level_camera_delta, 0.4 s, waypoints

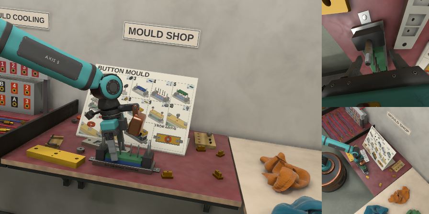R -98 400 909, 25 97 -3, 15 -1 99, 78. Base. Camera 444, 3 24 97, 99 -11 0

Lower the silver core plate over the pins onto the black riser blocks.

R478415518502512513500 B500500500
